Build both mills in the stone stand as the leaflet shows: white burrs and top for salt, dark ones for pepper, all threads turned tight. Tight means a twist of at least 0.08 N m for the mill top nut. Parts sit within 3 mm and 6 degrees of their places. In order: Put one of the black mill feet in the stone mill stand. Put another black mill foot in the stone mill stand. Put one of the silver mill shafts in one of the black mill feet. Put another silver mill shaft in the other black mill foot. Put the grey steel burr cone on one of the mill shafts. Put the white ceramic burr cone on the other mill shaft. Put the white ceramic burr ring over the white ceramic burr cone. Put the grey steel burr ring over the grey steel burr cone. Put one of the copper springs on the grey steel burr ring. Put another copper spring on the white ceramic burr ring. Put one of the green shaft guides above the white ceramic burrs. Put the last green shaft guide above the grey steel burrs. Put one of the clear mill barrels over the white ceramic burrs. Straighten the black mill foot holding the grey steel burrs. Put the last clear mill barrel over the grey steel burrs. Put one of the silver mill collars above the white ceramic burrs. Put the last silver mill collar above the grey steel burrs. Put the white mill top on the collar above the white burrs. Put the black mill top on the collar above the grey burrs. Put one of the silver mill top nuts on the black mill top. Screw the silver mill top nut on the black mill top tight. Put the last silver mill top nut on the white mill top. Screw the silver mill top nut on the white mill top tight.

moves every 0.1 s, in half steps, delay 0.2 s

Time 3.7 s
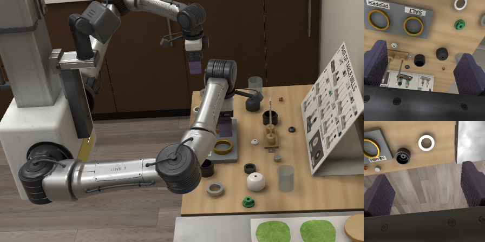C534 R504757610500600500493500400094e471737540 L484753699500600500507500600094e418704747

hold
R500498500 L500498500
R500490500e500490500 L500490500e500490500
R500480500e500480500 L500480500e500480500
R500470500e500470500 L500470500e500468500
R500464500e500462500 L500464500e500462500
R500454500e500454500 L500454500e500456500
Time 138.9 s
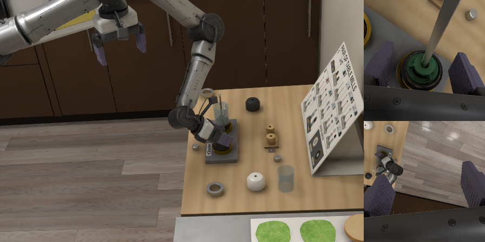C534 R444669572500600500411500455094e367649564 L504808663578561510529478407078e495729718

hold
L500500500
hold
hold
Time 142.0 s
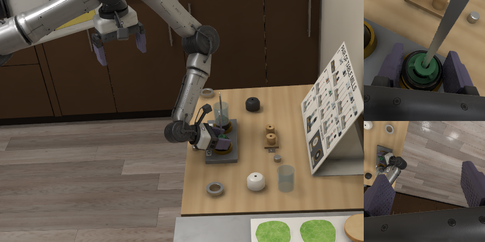C534 R444669572500600500411500455094e367649564 L504808662586545525528500404055e490734707

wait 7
L500500500500500500523
hold
hold
hold
hold
hold
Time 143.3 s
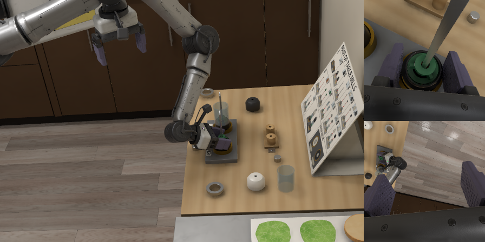C534 R444669572500600500411500455094e367649564 L504808662586545525528501404061e490734707

hold
hold
hold
L486494496
L463482490
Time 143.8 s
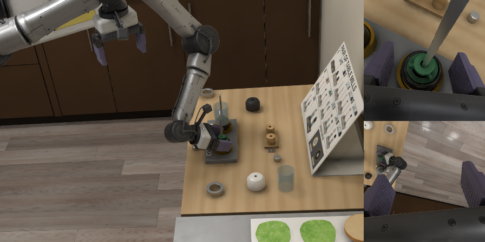C534 R444669572500600500411500455094e367649564 L504808662586545525528501404078e490734707

L440470477499504502500
L430460461498510504500
L451460437499518508500
L484468415498522510500
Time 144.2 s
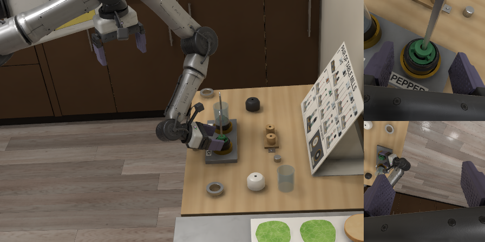C534 R444669572500600500411500455094e367649564 L494803657586546522524500403078e488736706

L522476403498524510500
L546484402500524511500
L562490411500524511500
L571492415499524513500
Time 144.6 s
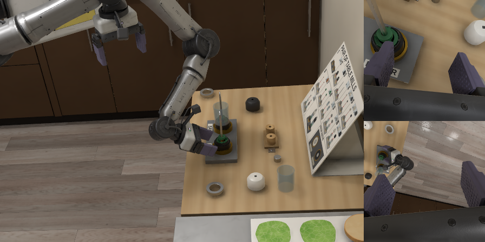C534 R444669572500600500411500455094e367649564 L495797639585553508508501400078e491733698

L578494425499524513500
L585494434499526513500
L591494445500526511500
L596494454502524512500
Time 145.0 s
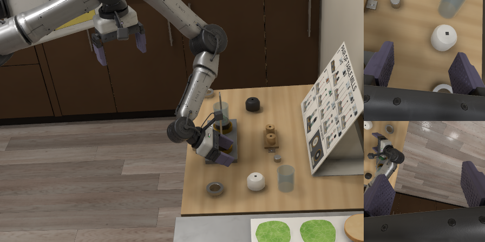C534 R444669572500600500411500455094e367649564 L511796623580560493491501400078e498727693

L598494459502524512500
L602494465502526512500
L600494471502526512500e534458493
L599494473504524511500
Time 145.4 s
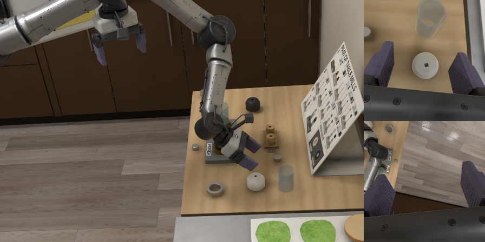C534 R444669572500600500411500455094e367649564 L531795614573566480474500404078e505720691

L588504473502520510500
L569520477501514507500
L539524486
L514514493
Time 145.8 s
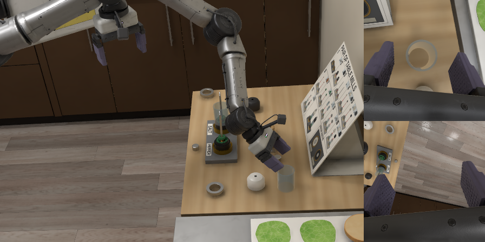C534 R444669572500600500411500455094e367649564 L549796609565571472460500408078e508715687

hold
hold
hold
L499504502
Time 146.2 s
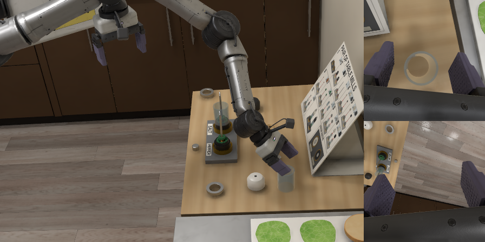C534 R444669572500600500411500455094e367649564 L551798608565571471460500408078e507715685

L499526502
L498550499
L494562498
L496554498
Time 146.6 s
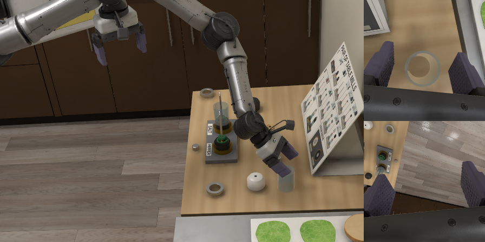C534 R444669572500600500411500455094e367649564 L551803608565571472460500408078e504718682

L500532500
L500512500
hold
L500500500
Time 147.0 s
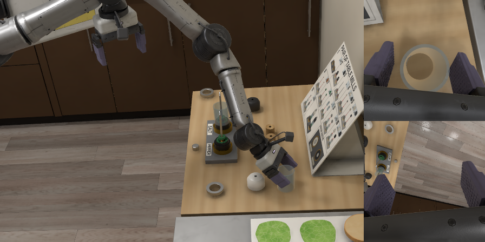C534 R444669572500600500411500455094e367649564 L551810608565571471460500408078e499722677

L500500500500502500467
hold
hold
hold
hold
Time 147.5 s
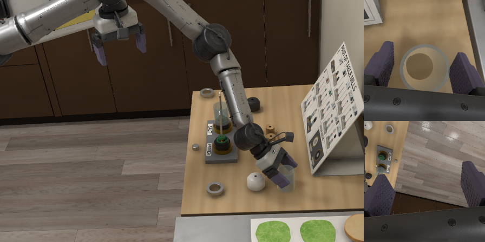C534 R444669572500600500411500455094e367649564 L551810608564571471459500409078e499722678

hold
hold
hold
L498496499
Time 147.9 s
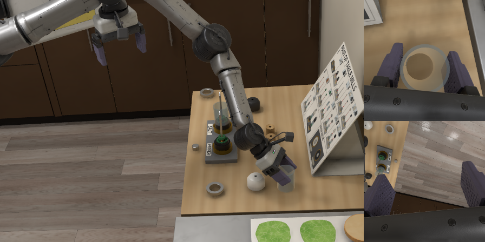C534 R444669572500600500411500455094e367649564 L551810608564571471459500409055e499722678

L497472503
L494446508
L482426527
L462420542
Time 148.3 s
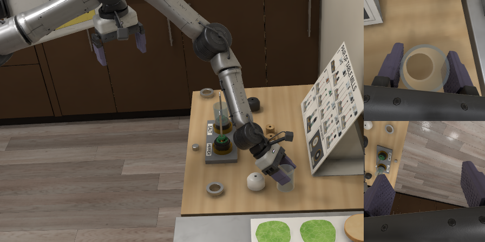C534 R444669572500600500411500455094e367649564 L550807608564571471459500409055e503719682

L450420555
L450422557
L449422558
L446422560
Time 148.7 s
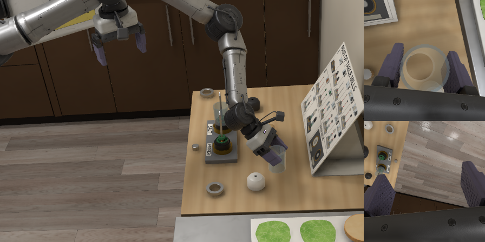C534 R444669572500600500411500455094e367649564 L542790617564571471459500409055e513710700

L445426561
L443432562
L441438566
L437442571
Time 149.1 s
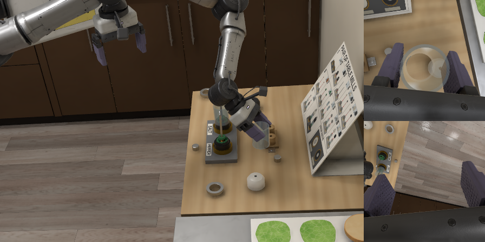C534 R444669572500600500411500455094e367649564 L531775629564571471459500409055e518700713

L435450574
L432458577
L430466577
L431472575
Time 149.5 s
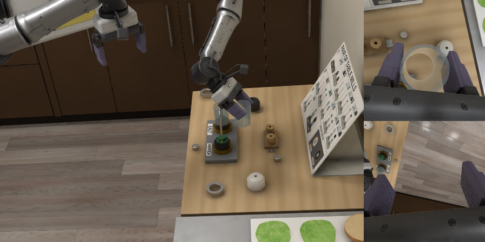C534 R444669572500600500411500455094e367649564 L518763644564571471459500409055e520692724

L443494562
L459516545e497504507
L478520525
hold
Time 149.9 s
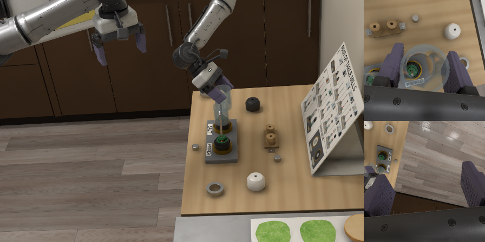C534 R444669572500600500411500455094e367649564 L505760658564571471459500409055e519690729

hold
hold
hold
hold
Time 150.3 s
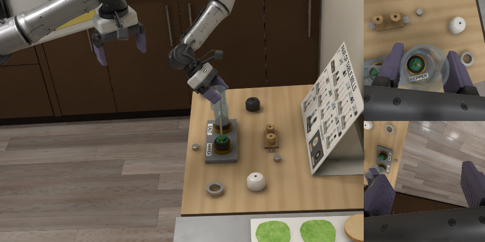C534 R444669572500600500411500455094e367649564 L503762660564571471459500409055e519690729

hold
L501498498
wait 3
L500524500
L500550500
